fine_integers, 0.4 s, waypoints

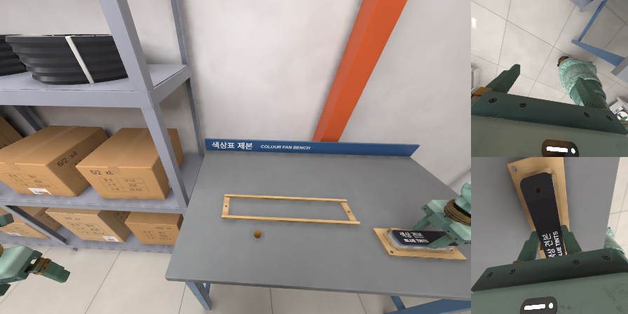R 245 -669 55, -1 0 -100, -97 23 1, 45. L 328 418 127, 0 0 -100, 0 -100 0, 110. Base. Head -11 39. Camera 140 -17 575, 76 -15 -63, -20 -98 0
24530,-66930,5489,19442,-24617,-53,4504,32755,41752,12692,-31415,-14,12,11000,0,0,0,-2002,6813

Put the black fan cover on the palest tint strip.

24482,-66918,4589,19425,-24621,-50,3685,32766,41778,12679,-31415,-15,7,11000,6,-4,-5,-2003,6820
